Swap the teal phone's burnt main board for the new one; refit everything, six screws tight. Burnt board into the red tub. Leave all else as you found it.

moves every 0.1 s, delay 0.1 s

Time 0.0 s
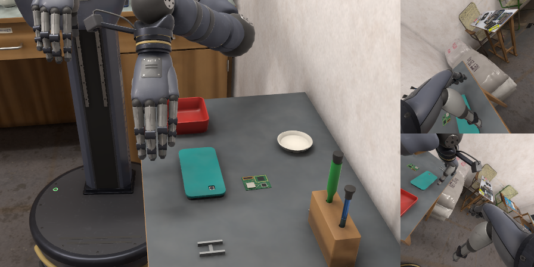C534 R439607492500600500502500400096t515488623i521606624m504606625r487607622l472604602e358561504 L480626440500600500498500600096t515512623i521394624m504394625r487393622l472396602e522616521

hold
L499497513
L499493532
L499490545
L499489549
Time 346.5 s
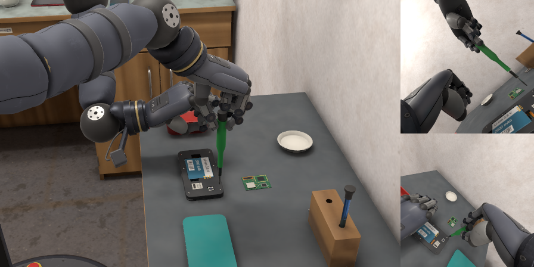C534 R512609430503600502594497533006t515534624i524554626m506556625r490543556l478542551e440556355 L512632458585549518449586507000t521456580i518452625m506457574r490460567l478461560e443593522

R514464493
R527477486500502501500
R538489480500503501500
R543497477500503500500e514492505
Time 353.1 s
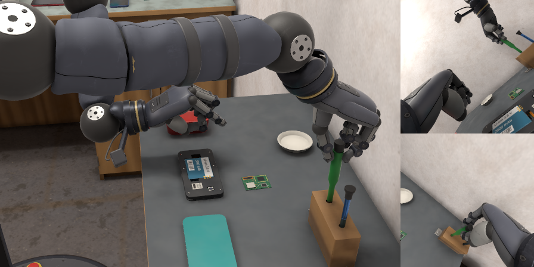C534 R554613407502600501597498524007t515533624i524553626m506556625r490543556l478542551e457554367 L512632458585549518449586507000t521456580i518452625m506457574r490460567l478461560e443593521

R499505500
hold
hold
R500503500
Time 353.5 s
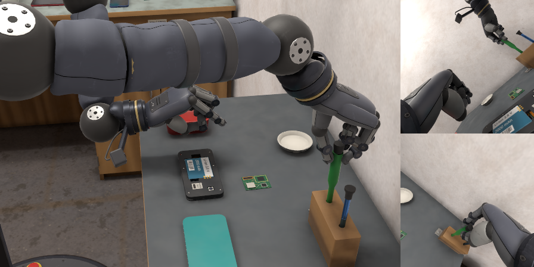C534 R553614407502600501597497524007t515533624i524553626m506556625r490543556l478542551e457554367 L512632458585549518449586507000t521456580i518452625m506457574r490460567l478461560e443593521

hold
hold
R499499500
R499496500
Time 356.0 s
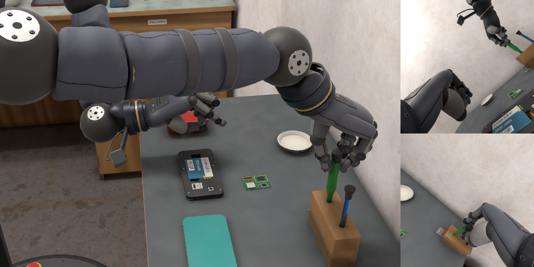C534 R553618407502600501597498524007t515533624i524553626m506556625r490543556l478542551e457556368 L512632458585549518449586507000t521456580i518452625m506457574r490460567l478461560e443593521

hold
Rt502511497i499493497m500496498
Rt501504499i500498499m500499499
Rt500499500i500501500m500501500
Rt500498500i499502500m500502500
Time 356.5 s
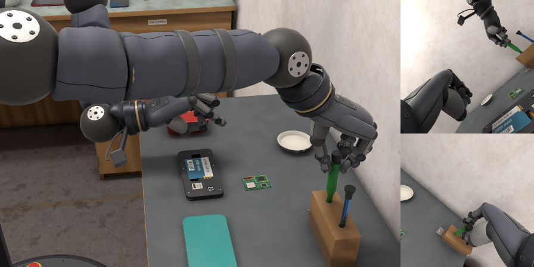C534 R553619407502600501597498524008t515533624i524554626m506557625r490543556l478542551e457556368 L512632458585549518449586507000t521456580i518452625m506457574r490460567l478461560e443593521

Rt500496500i499503500m500503500
Rt500496500i500504500m500504500
Rt500489500i500517499m500513500r500498504l500498503
Rm500513500r500499504l501497505
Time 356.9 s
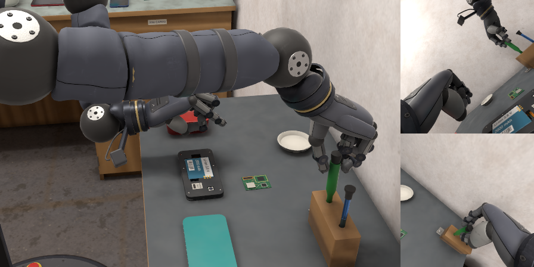C534 R553619407502600501597498524016t515529624i524558626m506561625r490543556l478542551e457556368 L512632458585549518449586507000t521456580i518452625m506457574r490460567l478461560e443593521

Rt500494500m500510500r500498507l501498506
Ri500504500
Rr500500504l500500504
Rr500500502l500499502
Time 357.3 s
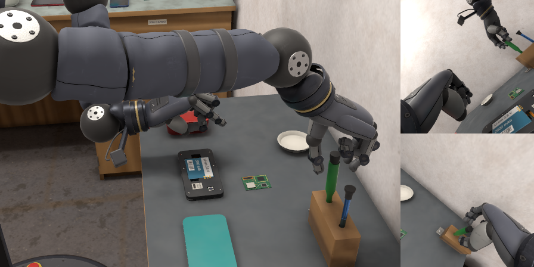C534 R553619407502600501597498524036t515521624i524572625m506573625r490541564l478539558e457556368 L512632458585549518449586507000t521456580i518452625m506457574r490460567l478461560e443593521

Rr500500502l500500502
Rl501500501
Rr500500502
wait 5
R500491500
R500482500
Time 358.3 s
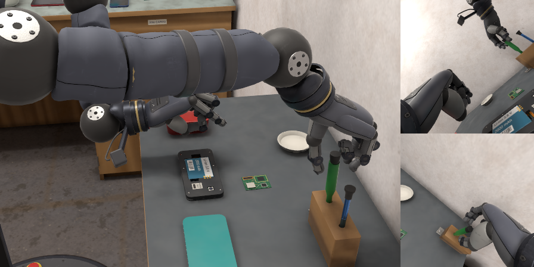C534 R553618407502600501597498524036t515521625i524572625m506573625r490541566l479539559e457556368 L512632458585549518449586507000t521456580i518452625m506457574r490460567l478461560e443593521

R500477500
R499479501
R499487500
R500495500
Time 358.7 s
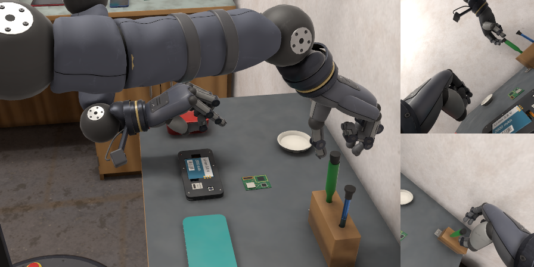C534 R553610407502600501597498524036t515521625i524572625m506573625r490541566l479539559e457553366 L512632458585549518449586507000t521456580i518452625m506457574r490460567l478461560e443593521

hold
hold
hold
Rt500497500i499505501m500496498
Rt500487501i497516502m499483487
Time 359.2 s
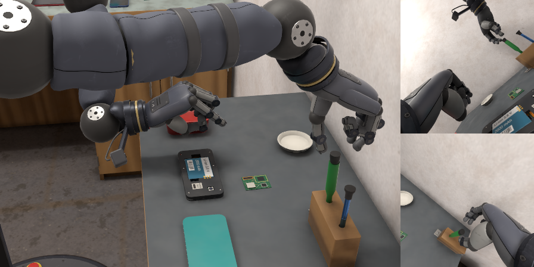C534 R553609407502600501597498523036t515521625i524572625m506573625r490541566l479539559e457553366 L512632458585549518449586507000t521456580i518452625m506457574r490460567l478461560e443593521

R500500500t500475500i495527500m499472467
Rt500471498i493527497m500476458
Rt500478497i494518496m501488464
Rm501498480
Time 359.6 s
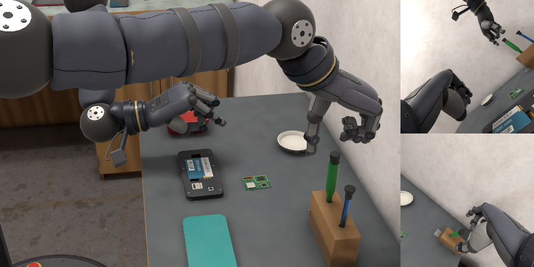C534 R553609407502600501597498524062t515495624i518601625m505544588r490541566l479539559e457553366 L512632458585549518449586507000t521456580i518452625m506457574r490460567l478461560e443593521

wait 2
Rm500500499
hold
R500501500t501511502i500491502
R499507499t501518502i500481502
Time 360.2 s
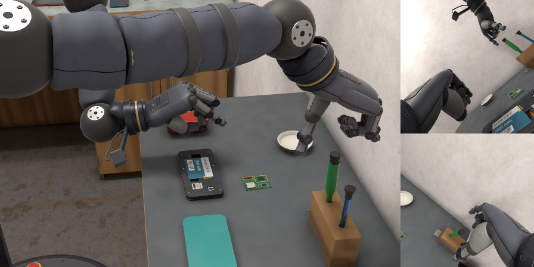C534 R553609407502600501597498524071t515488623i515605623m506544574r490541566l479539559e457553366 L512632458585549518449586507000t521456580i518452625m506457574r490460567l478461560e443593521

R499514498499500500500t500517502
R499515498t500513500i500487500
R500513500t500512500i500488500
R500512500t500513500i500488500
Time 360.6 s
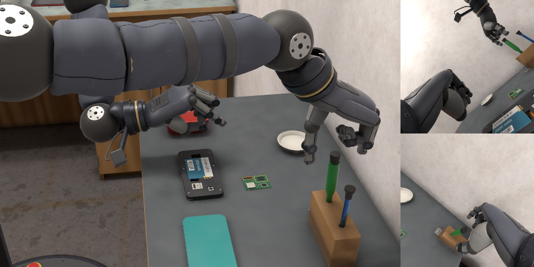C534 R553614406502600500597498524044t515506625i515586625m506544574r490541566l479539559e457554367 L512632458585549518449586507000t521456580i518452625m506457574r490460567l478461560e443593521

R500511500t500512500i500488500
R500507500t500509500i500495500
Rt500502500i500496500
Rt500502500
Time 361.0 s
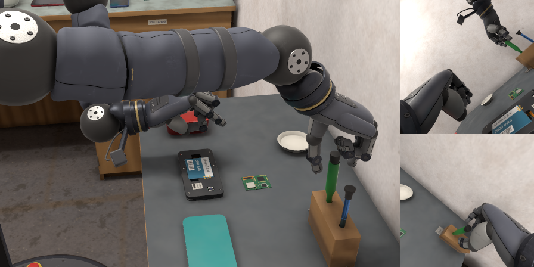C534 R553618406502600500597498524024t515520625i515573625m506544574r490541566l479539559e457556368 L512632458585549518449586507000t521456580i518452625m506457574r490460567l478461560e443593521

Rt500502499i500496499r500500499
Rt500503500i500497500r500499500
Rt500505500i500496500
hold
Rt500505500i500496500
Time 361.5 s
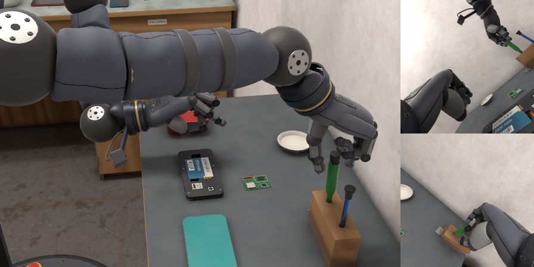C534 R553618406502600500597498524019t515523624i516570625m506544574r490540566l479539559e457556368 L512632458585549518449586507000t521456580i518452625m506457574r490460567l478461560e443593521

Rt500505500i500496500
Rt500505500i500496500
Rt500505500i500495500
Rt500504500i500495500
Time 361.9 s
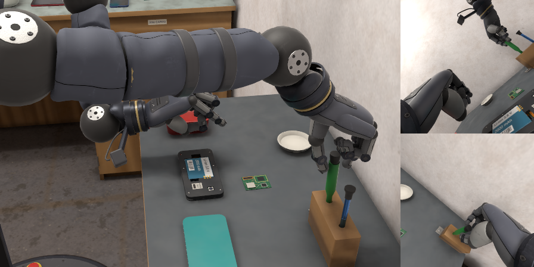C534 R553618406502600500597498524010t515529625i516565625m506544574r490540566l479539559e457556368 L512632458585549518449586507000t521456580i518452625m506457574r490460567l478461560e443593521

Rt500505500i500495500
Rt499505500i500495500
Rt500501500i500498500
Rt501510496i502489496m500500499r500501498l500500499
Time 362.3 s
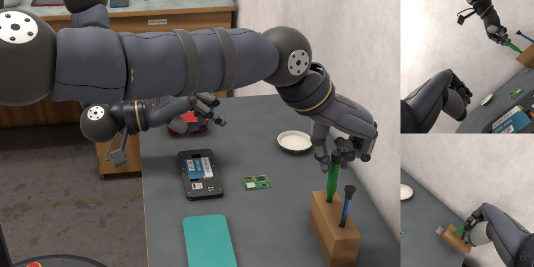C534 R553618406502600500597498524004t515533625i516561626m506544574r490540566l479539559e457556368 L512632458585549518449586507000t521456580i518452625m506457574r490460567l478461560e443593521

Rt502520492i503479491m500500497r500500497l500500497
Rt503528487i505473487
Rt503527488i505475488m500500497r500500497
Rt503527488i505474488m500500497r500500497l501501498
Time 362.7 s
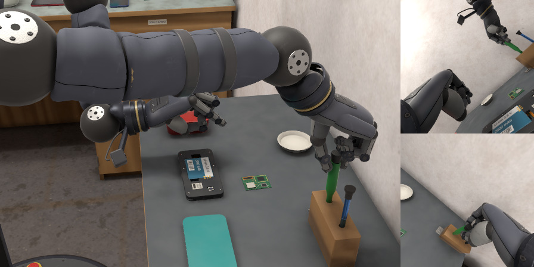C534 R553618406502600500597498524002t515534624i516559625m506544572r490540564l479539557e457556368 L512632458585549518449586507000t521456580i518452625m506457574r490460567l478461560e443593521

Rm500500497l501501498
Rt503526489m500500497r500500497l501501498
Rm500500497l500500498
hold
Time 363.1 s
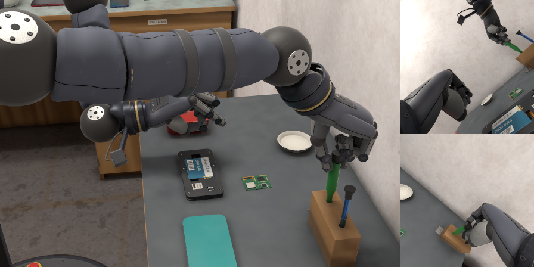C534 R553618406502600500597498524001t515535624i516559625m506544568r490540560l479540554e457556368 L512632458585549518449586507000t521456580i518452625m506457574r490460567l478461560e443593521

Rm500500497r500501497l500500498
hold
Rm500500497l500501498
hold
Rm500501498r500501499
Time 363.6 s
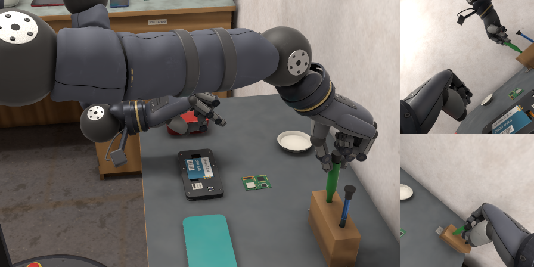C534 R553618406502600500597498524001t515535624i516559625m506544564r490541557l478541552e457556368 L512632458585549518449586507000t521456580i518452625m506457574r490460567l478461560e443593521

hold
hold
Rr499501499l500501499
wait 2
R500492500
R500485500e502491495
R500481500
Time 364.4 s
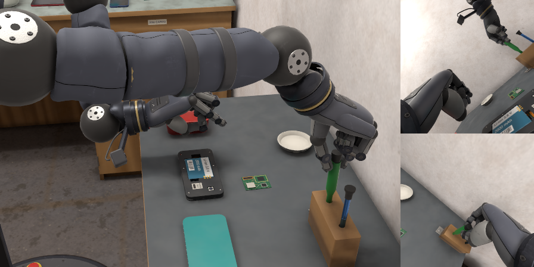C534 R553616406502600500597498523002t515535624i516559625m506545563r490542556l478542551e457555367 L512632458585549518449586507000t521456580i518452625m506457574r490460567l478461560e443593521

R499483500
R500489500
hold
R500500501
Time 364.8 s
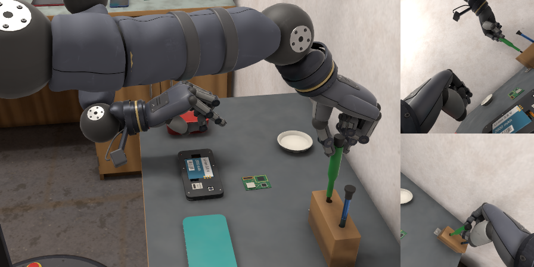C534 R553610406502600500597498523002t515535624i516559625m506545563r490542556l478542551e457552366 L512632458585549518449586507000t521456580i518452625m506457574r490460567l478461560e443593521

hold
hold
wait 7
R500487500
R499475501
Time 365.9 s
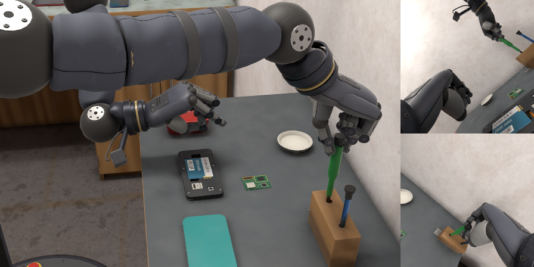C534 R553611406502600500597498524002t515535624i516559625m506545563r490542556l478542551e457553366 L512632458585549518449586507000t521456580i518452625m506457574r490460567l478461560e443593521

R493472504500502500500
R484478508500505500500t504526489r500501500
R473486514500509500500
R464494519500512500500
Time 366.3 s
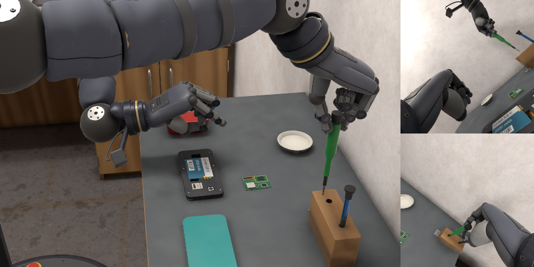C534 R549600409503600500598498519002t516535624i516559625m506545563r490543556l478542551e454550362 L512632458585549518449586507000t521456580i518452625m506457574r490460567l478461560e443593521

R459498522500513499500
R459499522500514499500
R459500522501514500500e492509499
R459500522501514500500e495509502
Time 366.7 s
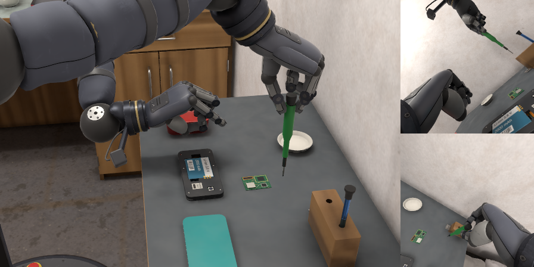C534 R532599418504600500600496499002t516535624i516559625m506545563r490543556l478542550e449554360 L512632458585549518449586507000t521456580i518452625m506457574r490460567l478461560e443593521

R460500522500514500500
R462502521500514500500
R470513517501515501500
R480524512500516501500
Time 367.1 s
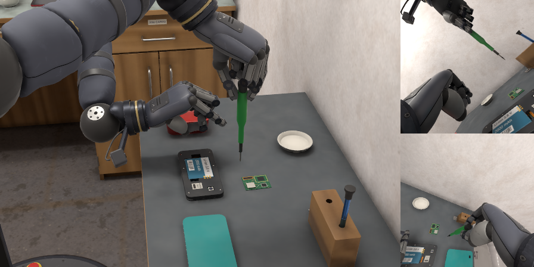C534 R517599426505600500598495480002t516535624i516559625m506545563r490543556l478542550e448559362 L512632458585549518449586507000t521456580i518452625m506457574r490460567l478461560e443593521

R490530506500514501500
R497530502500511500500
R500524500500506500500e498509507
R500516500e500503503
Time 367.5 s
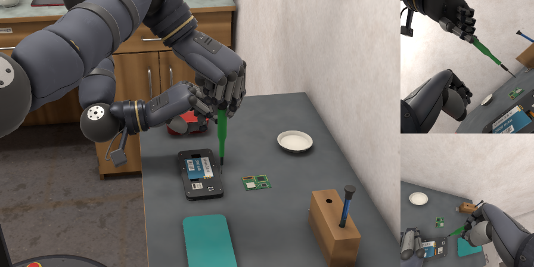C534 R512610429504600499592496461002t516535624i516559625m506545563r490543556l478542550e447567369 L512632458585549518449586507000t521456580i518452625m506457574r490460567l478461560e443593521

R499508500
R499503500
hold
hold
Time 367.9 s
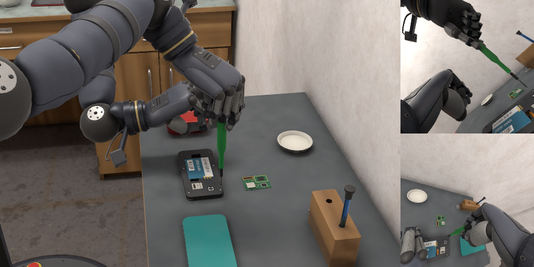C534 R511615429504600499591496459002t516535624i516559625m506545563r490543556l478542550e446568369 L512632458585549518449586507000t521456580i518452625m506457574r490460567l478461560e443593521

R500502500500500501500
R500504499
hold
R500502500
hold
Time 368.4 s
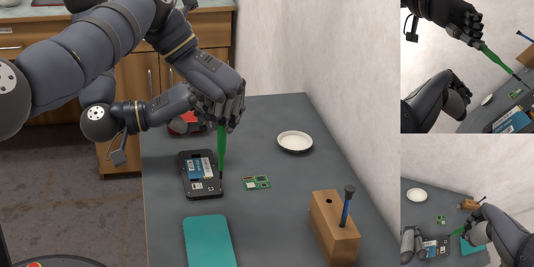C534 R511616429504600499591496459002t516535624i516559625m506545563r490543556l478542550e446568369 L512632458585549518449586507000t521456580i518452625m506457574r490460567l478461560e443593521

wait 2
R500500500
R500501500
R500502500
hold
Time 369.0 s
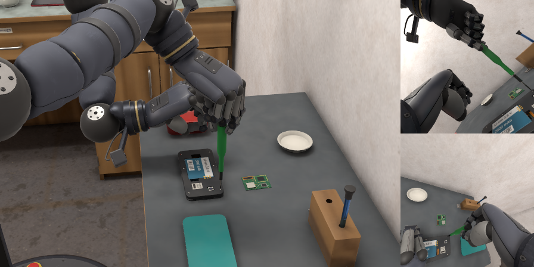C534 R512617429504600499591496459002t516535624i516559625m506545563r490543556l478542550e446569369 L512632458585549518449586507000t521456580i518452625m506457574r490460567l478461560e443593521

R500501500
hold
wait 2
R500498500
R500497500
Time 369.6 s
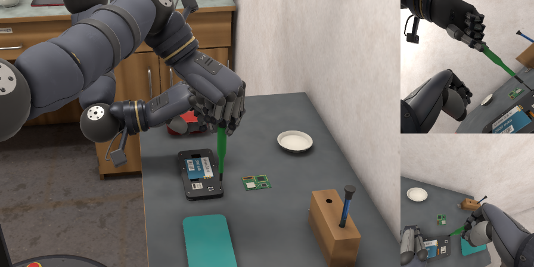C534 R512617429504600499591496459002t516535624i516559625m506545563r490543556l478542550e446569369 L512632458585549518449586507000t521456580i518452625m506457574r490460567l478461560e443593521

hold
R499500499
R499501499
R500502500
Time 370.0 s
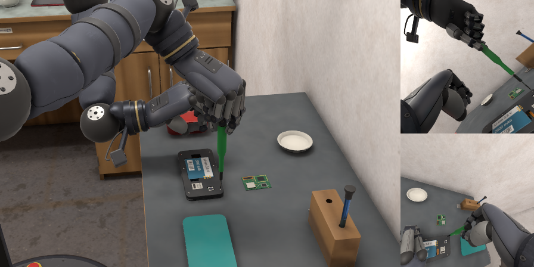C534 R511616429504600499591496459002t516535624i516559625m506545563r490543556l478542550e446568369 L512632458585549518449586507000t521456580i518452625m506457574r490460567l478461560e443593521

hold
hold
hold
R500498500
R500497500
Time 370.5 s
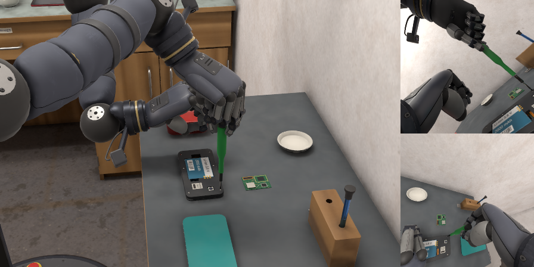C534 R512617429504600499591496459002t516535624i516559625m506545563r490543556l478542550e446569369 L512632458585549518449586507000t521456580i518452625m506457574r490460567l478461560e443593521

R500498500
R499501500
hold
R500502500
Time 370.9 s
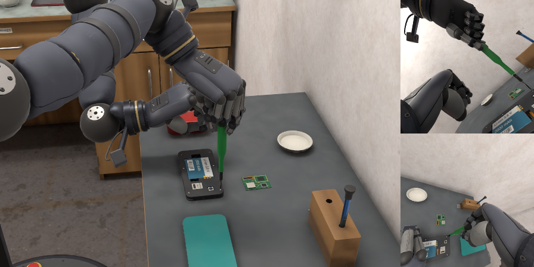C534 R511616429504600499591496459002t516535624i516559625m506545563r490543556l478542550e446569369 L512632458585549518449586507000t521456580i518452625m506457574r490460567l478461560e443593521

hold
hold
hold
R500498501
R500497501
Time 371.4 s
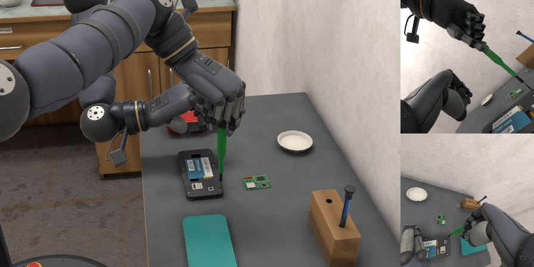C534 R511617429504600499591496459002t516535624i516559625m506545563r490543556l478542550e446569369 L512632458585549518449586507000t521456580i518452625m506457574r490460567l478461560e443593521

R500498500
R500500500
R499502500
hold
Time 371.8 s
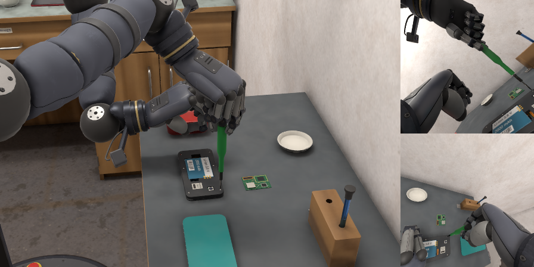C534 R511616429504600499591496459002t516535624i516559625m506545563r490543556l478542550e446569369 L512632458585549518449586507000t521456580i518452625m506457574r490460567l478461560e443593521

R500501500
hold
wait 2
R500498500
R500497500
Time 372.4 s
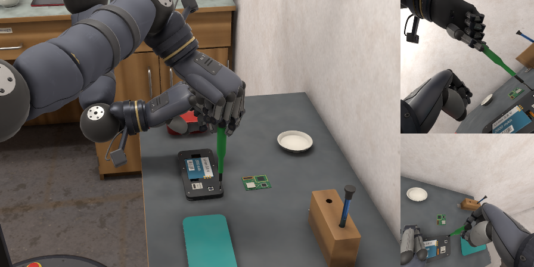C534 R511617429504600499591496459002t516535624i516559625m506545563r490543556l478542550e446569369 L512632458585549518449586507000t521456580i518452625m506457574r490460567l478461560e443593521

hold
R500501500
hold
R500502500
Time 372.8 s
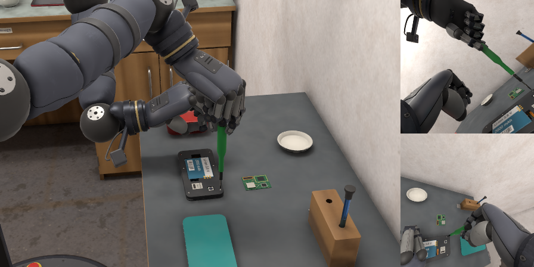C534 R512616429504600499591496459002t516535624i516559625m506545563r490543556l478542550e446569369 L512632458585549518449586507000t521456580i518452625m506457574r490460567l478461560e443593521

hold
hold
hold
R499498501
R499497501
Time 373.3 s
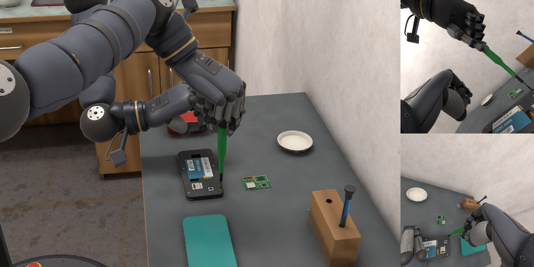C534 R512617429504600499591496459002t516535624i516559625m506545563r490543556l478542550e446569369 L512632458585549518449586507000t521456580i518452625m506457574r490460567l478461560e443593521

R500498500
R500500500
R500502500
hold
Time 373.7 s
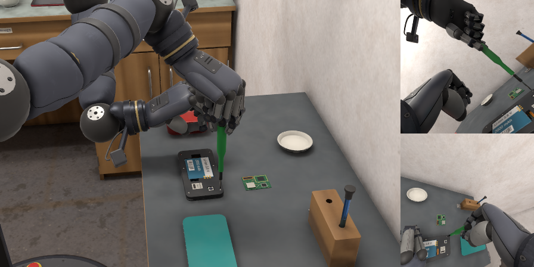C534 R511616429504600499591496459002t516535624i516559625m506545563r490543556l478542550e446569369 L512632458585549518449586507000t521456580i518452625m506457574r490460567l478461560e443593521

R500501500
hold
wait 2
R500498500
R500497500
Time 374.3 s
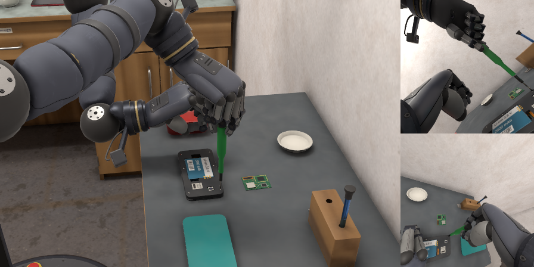C534 R511617429504600499591496459002t516535624i516559625m506545563r490543556l478542550e445569370 L512632458585549518449586507000t521456580i518452625m506457574r490460567l478461560e443593521

R500498500
R500500500
R500502500
hold
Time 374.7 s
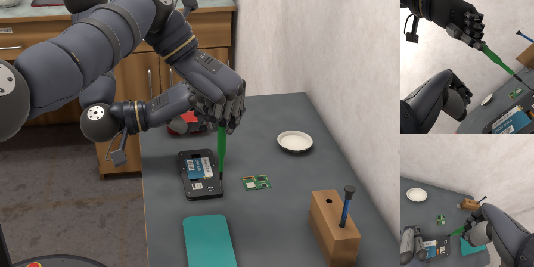C534 R512616429504600499591496459002t516535624i516559625m506545563r490543556l478542550e446569369 L512632458585549518449586507000t521456580i518452625m506457574r490460567l478461560e443593521

R499501500
hold
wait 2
R500501501
R500502501
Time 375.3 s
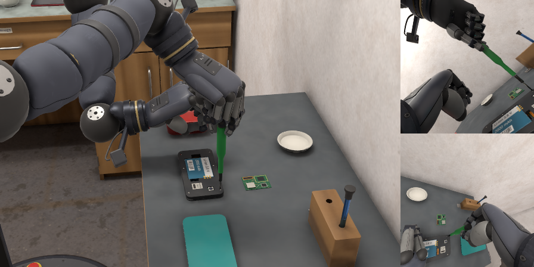C534 R511617429504600499591496459002t516535624i516559625m506545563r490543556l478542550e445569369 L512632458585549518449586507000t521456580i518452625m506457574r490460567l478461560e443593521

R499503501
R498503500t505526489
R498504500
hold
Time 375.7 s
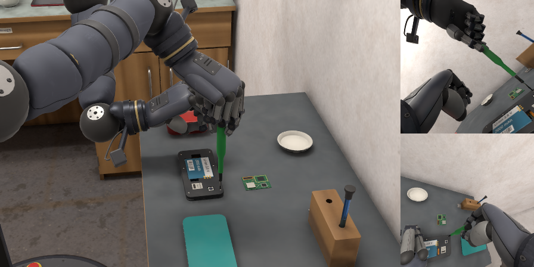C534 R511617429504600499591496459002t516535624i516559625m506545563r490543556l478542550e445569370 L512632458585549518449586507000t521456580i518452625m506457574r490460567l478461560e443593521

hold
R499504500500497501500
R499504499500493501500
R500504499500488500500e497491488
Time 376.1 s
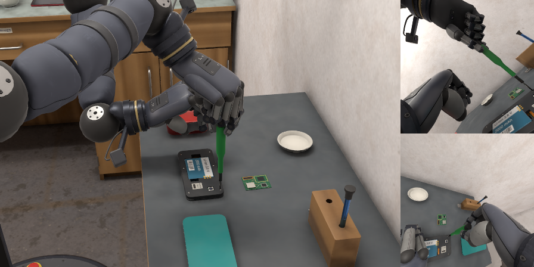C534 R511617430504600499592496462002t517535624i516559625m506545563r490543556l478542550e445569368 L512632458585549518449586507000t521456580i518452625m506457574r490460567l478461560e443593521

R500504499500484500500
R499504499500486501500
R499504499500490501500t501525489
R499504500500494501500
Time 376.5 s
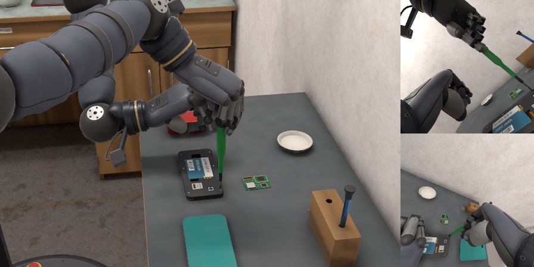C534 R511617429504600500598496479002t519535624i516559625m506545563r490543556l478542550e444565364 L512632458585549518449586507000t521456580i518452625m506457574r490460567l478461560e443593522

hold
hold
Rt499525490i505473487
R500504499
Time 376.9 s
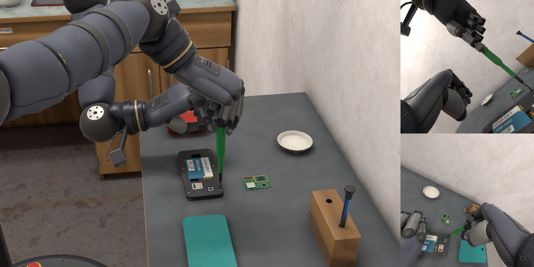C534 R511617429504600500599496484002t519535624i516559625m506545563r490543556l478542550e443564363 L512632458585549518449586507000t521456580i518452625m506457574r490460567l478461560e443593522

R500504499500496500500
R500504499500492500500
R499504499500488501500
R499504499500485501500
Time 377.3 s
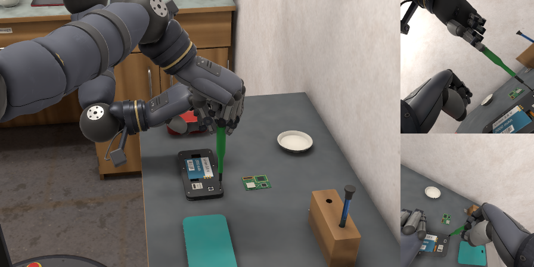C534 R511617429504600501600496491002t518535624i516559625m506545563r490543556l478542550e442562361 L512632458585549518449586507000t521456580i518452625m506457574r490460567l478461560e443593522

R500504499500486500500
R500504499500490500500
R499504499500494501500
hold
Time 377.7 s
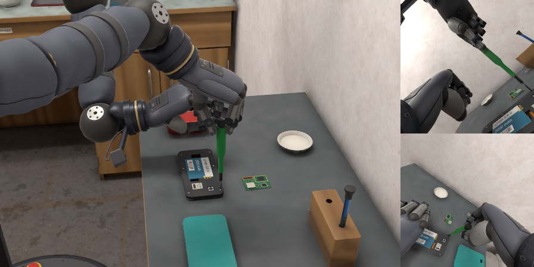C534 R511617429504600501600495508002t518535624i516559625m506545563r490543556l478542550e441560359 L512632458585549518449586507000t521456580i518452625m506457574r490460567l478461560e443593522

hold
hold
R500502500t499525490
R500501500
